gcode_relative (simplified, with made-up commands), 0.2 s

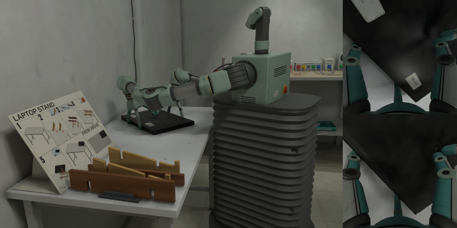R 562 62 777, 10 32 -94, 95 24 18, 142, tips 0 -90 143, 71 41 147, -77 34 145. L 607 237 778, -9 -32 -94, -25 -91 33, 142, tips 0 82 147, 72 -51 144, -72 -51 144. Base. Camera -552 1322 1245, 63 -73 -27, -76 -64 -5

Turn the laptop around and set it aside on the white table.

T1 G91 G1 X-0.3 Y-1.7 Z-0.3 A0.0 B0.0 C0.0 S139.7
T1 M100 (thumb) 0.0 3.6 1.2
T1 M100 (middle) 1.9 1.4 -0.4
T2 G91 G1 X0.6 Y1.5 Z0.1 A0.0 B0.0 C0.0 S139.9
T2 M100 (index) -1.0 3.0 1.1
T2 M100 (middle) 1.3 3.4 1.1
